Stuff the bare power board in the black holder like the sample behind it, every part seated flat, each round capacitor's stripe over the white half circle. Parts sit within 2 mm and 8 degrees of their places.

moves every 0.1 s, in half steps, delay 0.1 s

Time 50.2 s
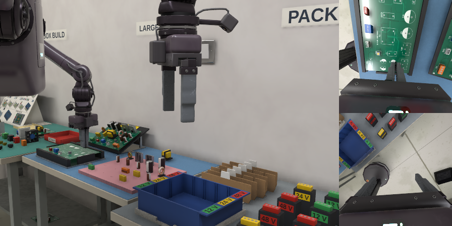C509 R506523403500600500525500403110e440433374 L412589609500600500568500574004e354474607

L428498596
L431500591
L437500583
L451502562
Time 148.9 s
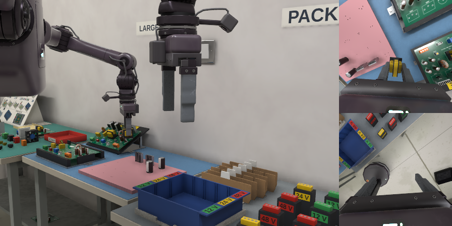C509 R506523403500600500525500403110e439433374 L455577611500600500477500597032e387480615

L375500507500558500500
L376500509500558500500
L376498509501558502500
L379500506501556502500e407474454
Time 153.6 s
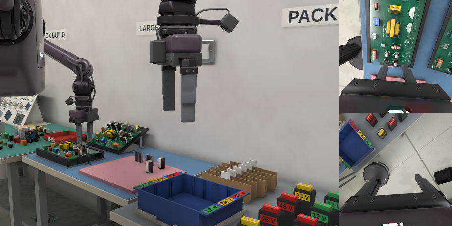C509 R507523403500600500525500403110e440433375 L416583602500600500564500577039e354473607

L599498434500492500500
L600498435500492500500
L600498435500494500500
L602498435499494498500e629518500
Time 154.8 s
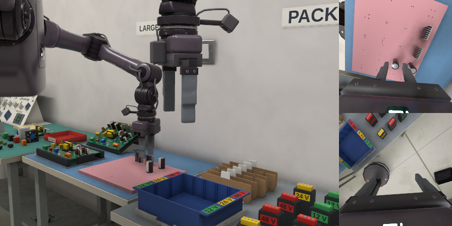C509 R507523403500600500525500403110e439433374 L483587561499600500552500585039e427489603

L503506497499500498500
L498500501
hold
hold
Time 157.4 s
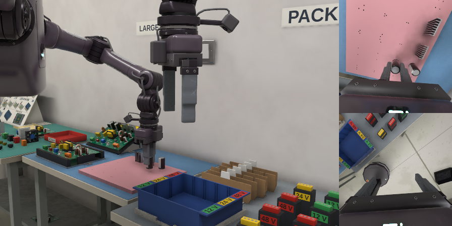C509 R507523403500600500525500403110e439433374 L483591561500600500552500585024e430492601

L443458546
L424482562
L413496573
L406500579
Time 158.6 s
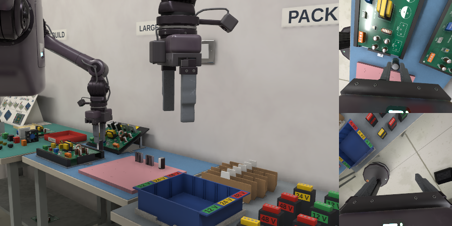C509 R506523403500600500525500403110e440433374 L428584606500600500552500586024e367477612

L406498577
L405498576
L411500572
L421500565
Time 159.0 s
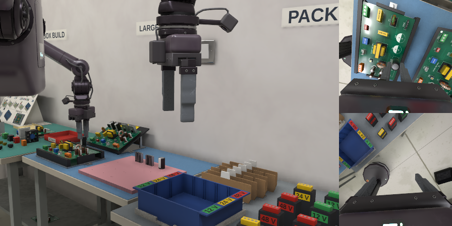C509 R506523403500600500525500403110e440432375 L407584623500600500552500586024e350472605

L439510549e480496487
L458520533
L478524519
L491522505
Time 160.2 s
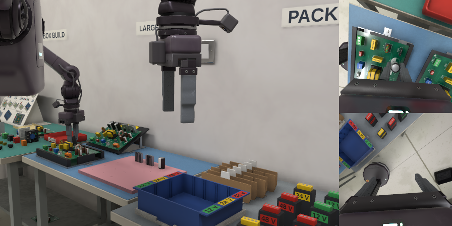C509 R506523403500600500525500403110e440432375 L395589633500600500552500586024e348471603

L498516499
L499520498
L499520498
hold
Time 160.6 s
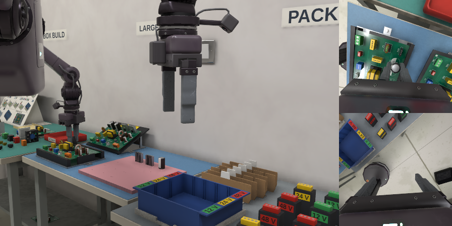C509 R506523402500600500525500403110e440432375 L395591633500600500552500586024e349472604

hold
hold
L499516498500500500510
L499516498500500500508
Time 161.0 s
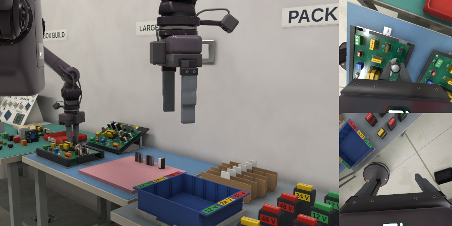C509 R507523403500600500525500403110e440432375 L395591633500600500552500586024e349472604

hold
hold
hold
hold
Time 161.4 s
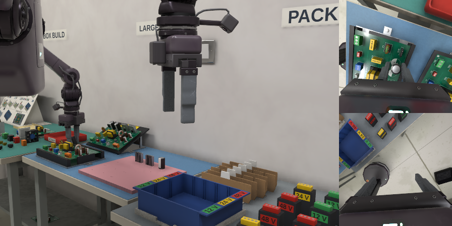C509 R506523403500600500525500403110e440432375 L395593633500600500552500586032e349472604

L497496497
L496480495
L499462496
L501450498
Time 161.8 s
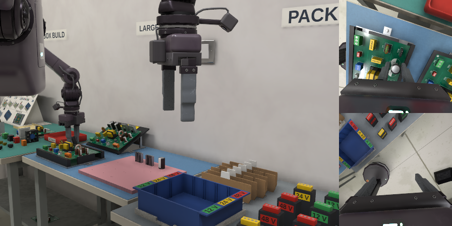C509 R506523403500600500525500403110e440432375 L395591633500600500552500586032e349472603

L508448493500500500507
L526466482
L545486470e511512509
L570496455e529520521
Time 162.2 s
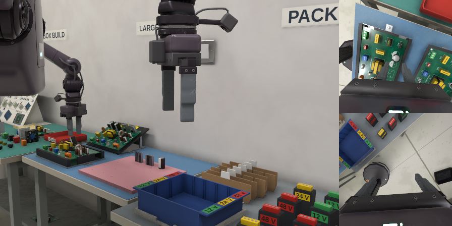C509 R506523403500600500525500403110e440432375 L398582631500600500552500586036e345470601

L590500443e551520531
L600500435e567520537
L601498433e575524536
L603498432
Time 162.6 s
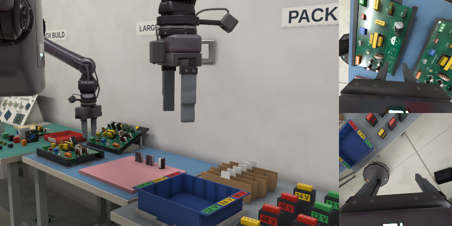C509 R507523403500600500525500403110e440433375 L420582618500600500552500586039e355474607

L601500433
L604498434
L604498434
L601498433
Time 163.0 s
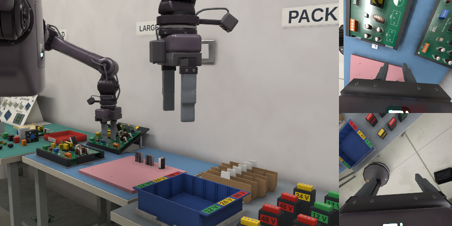C509 R506523403500600500525500403110e440433375 L443582604500600500552500586039e375479614

L601498433e618518497
L602498435e619512488
L604500434
L602500435
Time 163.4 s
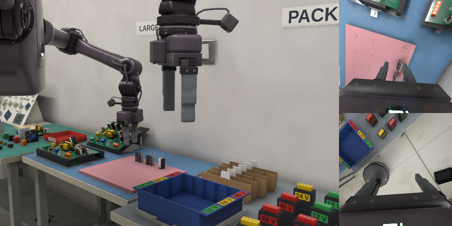C509 R507523403500600500525500403110e440432374 L466582589500600500552500586039e400483614

L600500435
L591512440
L577526448
L553528466
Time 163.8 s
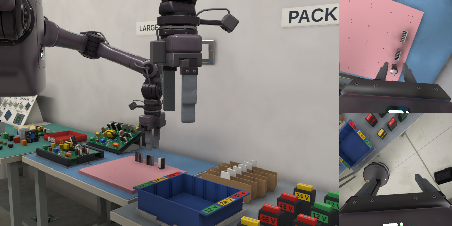C509 R507523403500600500525500403110e439433374 L488584576500600500552500586039e424487605

L530524481
L512514492
hold
hold
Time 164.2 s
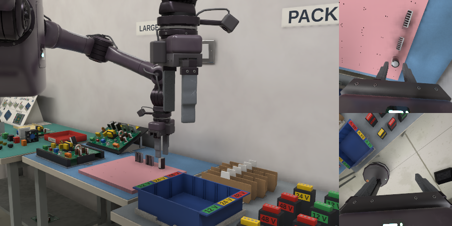C509 R507523403500600500525500403110e439433374 L495589572500600500552500586039e433490599

hold
L498520501
L498538501
L496536501e509512489
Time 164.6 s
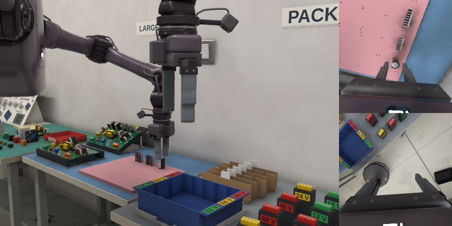C509 R507523403500600500525500403110e439433374 L495592572500600500552500586039e433491599

L496524501500500500480e508506491
L496510501e507504494
L498502499
hold
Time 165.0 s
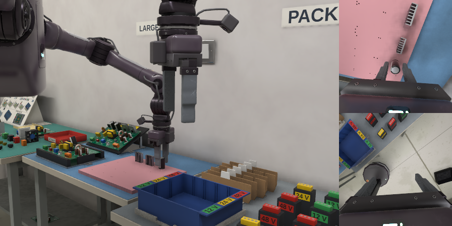C509 R507523403500600500525500403110e439433374 L494596572500600500552500586033e434493597

hold
hold
L498496501
L496482501500500500493
L493464504499500498504
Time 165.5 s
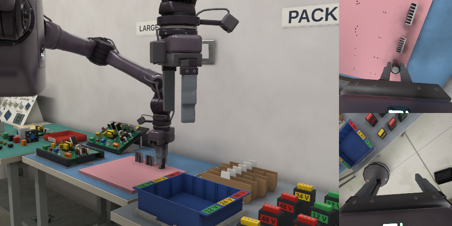C509 R507523403500600500525500403110e439433374 L494596572500600500552500586024e434493597

L481444512
L461434524
L436454537
L416480549
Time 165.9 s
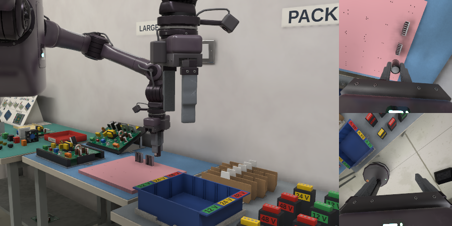C509 R507523403500600500525500403110e439433374 L489584575501600500552499585024e428488603

L402494558
L398498563
L396500564
L395500562
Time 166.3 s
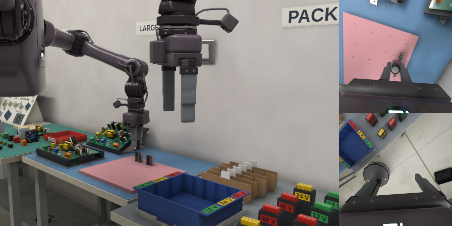C509 R506523403500600500525500403110e439433374 L467583588501600500552499586024e407485612

L395500562
L395500562
L395498562
L395498562
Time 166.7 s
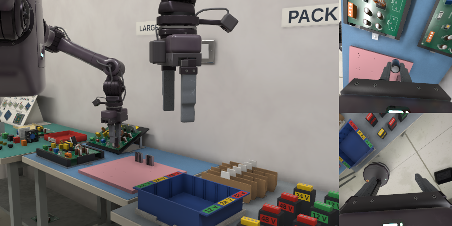C509 R506523403500600500525500403110e440433374 L444583602501600500552500585024e382481615

L397500561
L395500562e413478473
L397500561e420484469
L400502558
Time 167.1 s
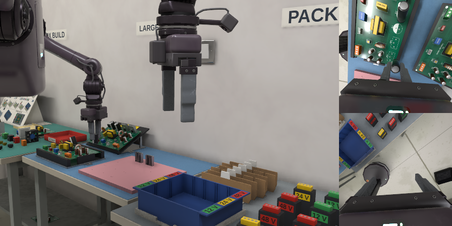C509 R506523403500600500525500403110e440433374 L421583616500600500552500585024e360475610

L413514550
L431526541501500502500
L457528525
L477524513
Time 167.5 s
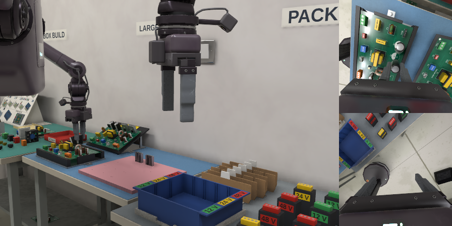C509 R506523403500600500525500403110e440432374 L404587626500600500552500585024e350472604

L491512505
hold
hold
hold
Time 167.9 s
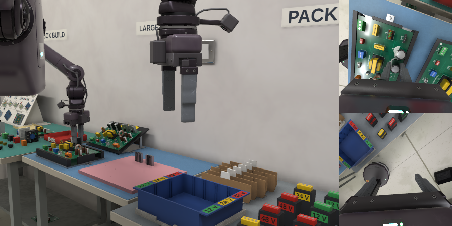C509 R507523403500600500525500403110e440432375 L402589627500600500552500585024e350472604

hold
hold
L499498496
hold
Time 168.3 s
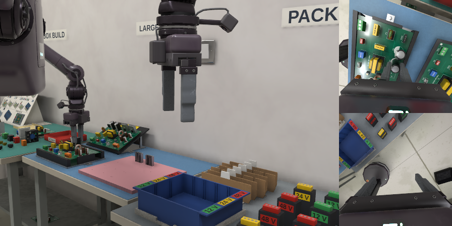C509 R506523403500600500525500403110e440432375 L402589627500600500552500585024e350472604

L499498496
hold
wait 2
L501504498
L501506498
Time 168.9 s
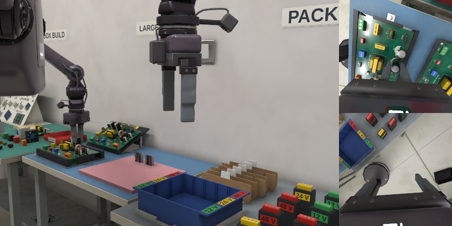C509 R506523403500600500525500403110e440432375 L402589626500600500552500585024e350472604

L499506498
L496502499
L496502499
L498506499
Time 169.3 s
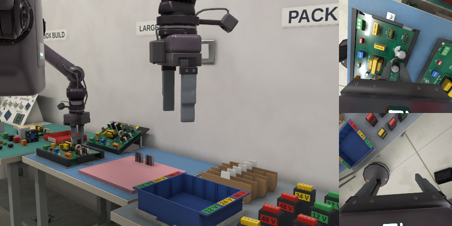C509 R506523403500600500525500403110e440432375 L402590626500600500552500585024e351472605

hold
L499506498
hold
hold
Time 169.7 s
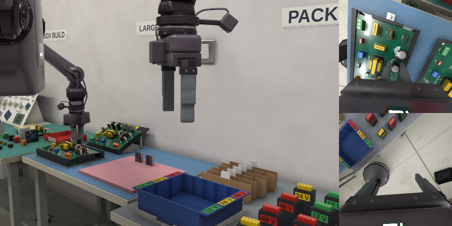C509 R506523403500600500525500403110e440432375 L402591626500600500552500585024e351472605

L499502498
L499500498
L501500498
L503500495
hold
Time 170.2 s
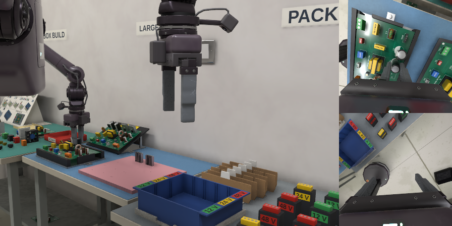C509 R506523403500600500525500403110e440432375 L402591626500600500552500585024e351472605

L503502495
L503506495
L501510496
hold
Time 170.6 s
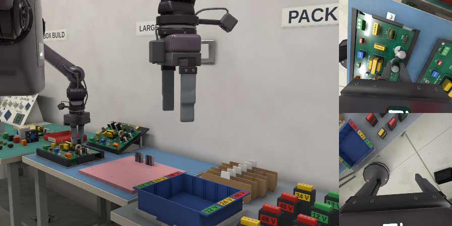C509 R506523403500600500525500403110e440432375 L402591626499600500552500586024e351472605

hold
hold
L501506498
L501502498
L503500495
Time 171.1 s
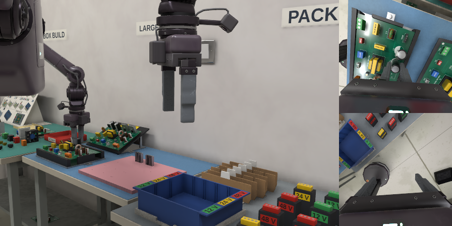C509 R506523403500600500525500403110e440432375 L402591626499600500552500586024e351472605

L504500493
hold
L504502493
L504506493
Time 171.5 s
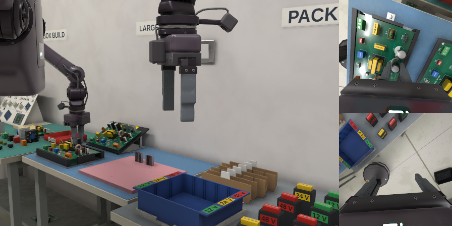C509 R506523403500600500525500403110e440432375 L402591626499600501552500586024e351472605

L505510494
hold
L503510495
hold
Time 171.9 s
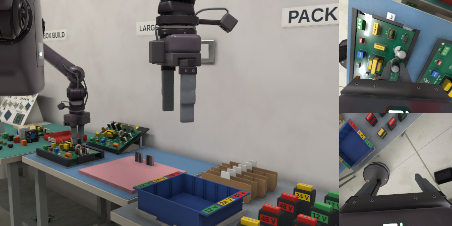C509 R506523403500600500525500403110e440432375 L402591626499600501552500586024e352472605

hold
L503506495
L503502495
L504500493
L508500491
